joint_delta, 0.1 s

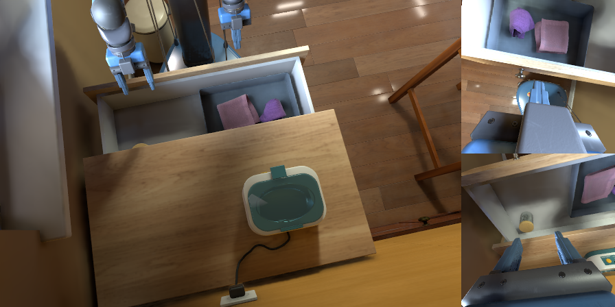R joints -6 -16 136 -3 -95 6, 403 -189 291, 42 0 -91, 0 100 0, 66. L joints -46 -39 128 -19 -72 50, 256 132 176, 43 0 -90, 0 -100 0, 0. Torso joints 833. Base. Camera 849 -7 1151, -23 4 -97, 20 98 0

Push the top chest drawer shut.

R502497502501504497500 L490524423493547528500 B500500500
